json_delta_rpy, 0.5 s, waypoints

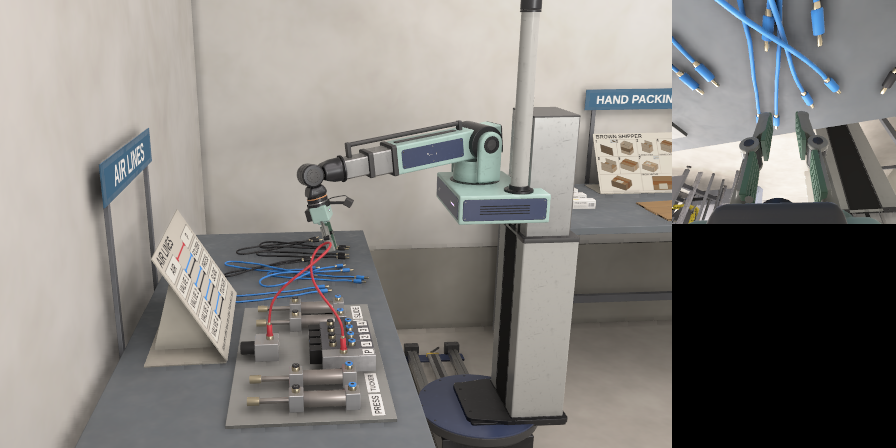R 536 181 921, -26 6 -96, -21 -98 -1, 25. Base. Camera 629 2213 1591, -5 -96 -28, -100 6 -1

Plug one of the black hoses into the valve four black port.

{"arm": {"position": {"x": 4.9, "y": -170.0, "z": -46.6}, "rotation": {"roll": 4.8, "pitch": 21.8, "yaw": -2.5}}, "base": {"forward": 0.0, "left": 0.2, "turn_left": 0.0}}
